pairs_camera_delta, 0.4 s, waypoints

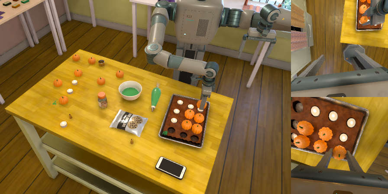R 340 42 1395, -2 71 70, 20 -69 70, 57. L 602 -225 1308, -2 71 71, -98 -15 12, 128. Base. Camera 1075, 2 -71 -71

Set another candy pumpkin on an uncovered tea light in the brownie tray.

R: position x=-2 y=+15 z=+13 grip=-5 | L: position x=+0 y=+0 z=+0 rotation rx=+0.0 ry=+0.1 rz=-0.1 | base forward=+0 left=+0 turn_left=+0.0
